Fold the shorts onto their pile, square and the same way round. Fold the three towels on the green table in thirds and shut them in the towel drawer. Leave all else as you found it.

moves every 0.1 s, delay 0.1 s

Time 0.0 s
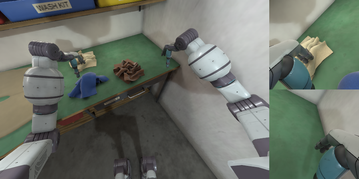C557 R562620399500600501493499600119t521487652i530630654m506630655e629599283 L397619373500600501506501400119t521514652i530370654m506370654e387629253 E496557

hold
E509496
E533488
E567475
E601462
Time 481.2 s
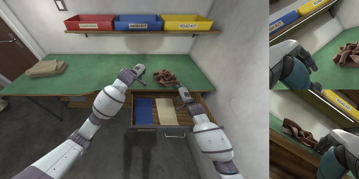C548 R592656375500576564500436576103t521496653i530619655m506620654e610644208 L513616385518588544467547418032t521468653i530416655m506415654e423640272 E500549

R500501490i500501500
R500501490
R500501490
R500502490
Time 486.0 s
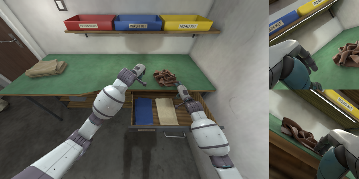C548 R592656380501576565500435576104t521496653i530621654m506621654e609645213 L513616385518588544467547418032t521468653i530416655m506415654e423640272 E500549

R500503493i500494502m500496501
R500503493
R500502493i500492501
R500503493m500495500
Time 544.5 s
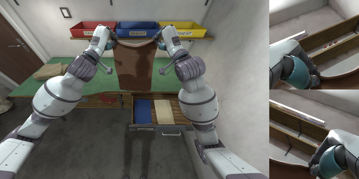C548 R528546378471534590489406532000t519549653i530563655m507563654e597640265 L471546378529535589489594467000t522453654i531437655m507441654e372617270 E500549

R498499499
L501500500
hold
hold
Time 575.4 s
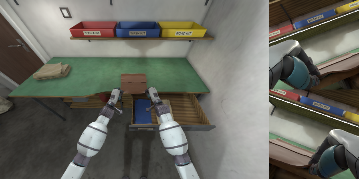C548 R527661381472568568500430571000t521549654i529565656m504558654e572659217 L469661381527561574500577436000t521452653i531438655m506440653e413656217 E500549

R500494502499500500500 L500492503498500500500
R500487505498500500500e503499509 L500485505495500500500
R499479508498500499500e503498514 L499478508493500500500
R499477509497500499500e502498517 L499475510491500500500
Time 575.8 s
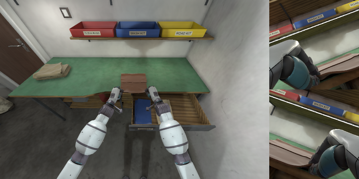C548 R527658382472569567500430572000t521549654i529565655m505559654e572659218 L469658382527564572500575434000t521452653i531438655m506440653e408654221 E500549

R499478510495500500500e507497521 L499476512490500500500
R499481512494500500500e515495526 L499479512490500500500
R500483512492500500500e514494528 L499482512490500500500
R501484512491500500500e508494529 L499483513490501500500
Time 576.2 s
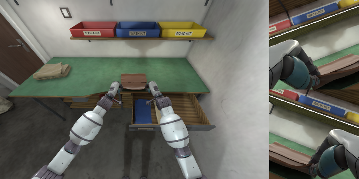C548 R527649386473573562500435576000t521549654i529565656m505559654e575658227 L469649386527573563501566424000t521452653i531438655m506440653e395647235 E500549

R499485513490500500500e504494530 L499485513490501500500
R499487513490500500500 L499487513490500500500
R500488514490500500500 L499488513490500500500
R500489514490500500500 L500489514490500500500
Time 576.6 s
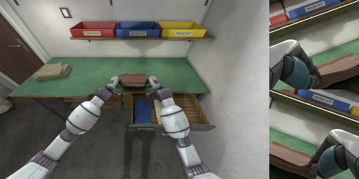C548 R526643391473581552500446584000t521549654i529565656m505559654e577655240 L468643391527581552500554416000t521452653i531438655m506440653e388640249 E500549

R500491514490500500500 L499490515490500500500
R500492514490500500500 L499491515490500500500
R500493515490500500500 L499492515490500500500
R499494515490500500500 L500494515490500500500
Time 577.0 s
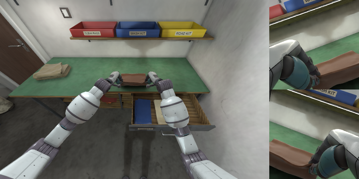C548 R526640397473588540500459591000t521549654i529565656m505559654e577651253 L468639397527587540500542409000t521452653i531438655m506440653e386634261 E500549

R500494515490500500500 L500494516490500500500
R500494516490500500500m502490494 L499494516490500500500
R500495517490500500500 L499495516490500500500e503484528
R499496517490500500500 L499496516490500500500
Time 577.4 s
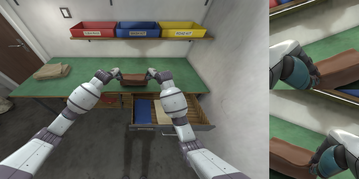C548 R526638403473592527500472596000t521549654i529565656m505559654e576646266 L468637403528592527500528404000t521452653i531438655m506440653e387628273 E500549

R500497517490500499500 L499496517490500500500
R499496517491500500500 L500496518490500500500
R499498517491500500500e505479529 L500498518490500500500
R500499517490500500500e512475530 L499500518490500500500
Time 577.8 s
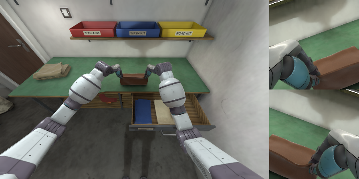C548 R526636409473595513500486599000t521550654i529565656m506559654e574640278 L468636409528595513500514401000t521452653i531438655m506440653e391622284 E500549

R502499518490500500500e507476530 L499500518491500500500
R500502519490500500500e497479527 L500501519491500500500
R499503519491500500500 L499503519490500500500
R499502520491500500500 L499502520490500500500
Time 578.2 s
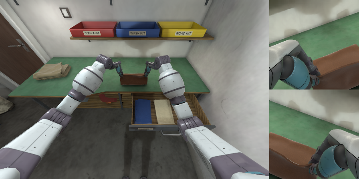C548 R526637416472596499500501600000t521550654i529565656m506559654e576630291 L467636416528596500500500400000t521451653i531438655m506440653e396616294 E500549

R499505520491500500500e497475527 L498504520491500501500
R500505520491500499500e502471528 L499504520491500501500
R502505521491501499500e498470527 L499506521491499500500
R500507521491501500500 L500508521490499500500
